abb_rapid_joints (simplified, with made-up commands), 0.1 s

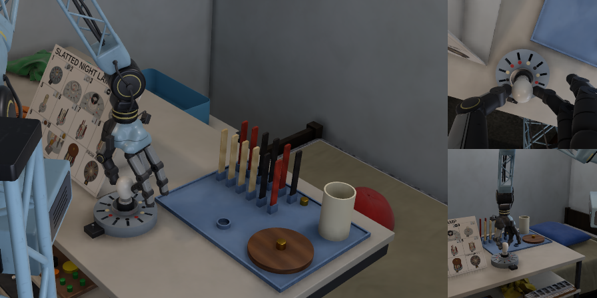R joints -11 57 -29 114 63 28 51, 618 -126 112, -1 2 -100, -46 -89 -1, 39, tips 0 -33 175, 30 95 176, 0 30 177, -30 95 176. Torso joints 729. Base. Camera -799 -397 1053, 86 2 -51, 5 -100 5
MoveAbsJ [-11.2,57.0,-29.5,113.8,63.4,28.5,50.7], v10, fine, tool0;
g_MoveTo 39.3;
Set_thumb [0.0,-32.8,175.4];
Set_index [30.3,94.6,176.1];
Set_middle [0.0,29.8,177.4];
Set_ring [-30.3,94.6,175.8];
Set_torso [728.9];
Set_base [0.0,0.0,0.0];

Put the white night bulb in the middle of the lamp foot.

MoveAbsJ [-14.1,58.5,-33.0,113.9,68.2,30.9,70.8], v150, fine, tool0;
g_MoveTo 24.5;
Set_thumb [0.0,-24.7,173.4];
Set_index [30.3,94.6,175.8];
Set_middle [0.0,18.6,173.9];
Set_ring [-30.3,94.7,175.7];
Set_base [0.1,0.0,0.0];
